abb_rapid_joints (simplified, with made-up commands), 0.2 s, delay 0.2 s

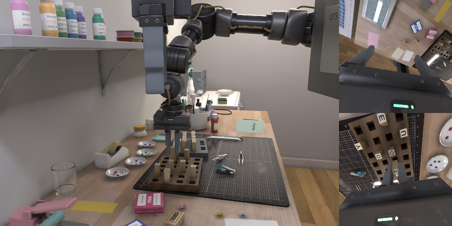R joints 100 16 -126 92 -56 8 -94, 545 -170 797, 0 0 -100, 98 -19 0, 14. L joints 131 28 -128 90 -75 35 144, 559 298 1071, 0 0 -100, 0 -100 0, 110. Torso joints 677. Base. Camera 537 675 1106, 2 -98 -22, -100 -2 -2
T_ROB_R: MoveAbsJ [99.5,16.2,-126.2,92.0,-56.1,8.0,-94.0], v10, fine, tool0;
T_ROB_R: g_MoveTo 14.0;
T_ROB_L: MoveAbsJ [131.0,28.4,-127.7,89.9,-74.8,35.3,144.3], v10, fine, tool0;
T_ROB_L: g_MoveTo 110.0;
Set_torso [677.1];
Set_base [0.0,0.0,0.0];

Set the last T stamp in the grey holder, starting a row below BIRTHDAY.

T_ROB_R: MoveAbsJ [103.1,23.6,-121.0,100.8,-62.5,7.5,-58.5], v200, fine, tool0;
T_ROB_R: g_MoveTo 10.0;
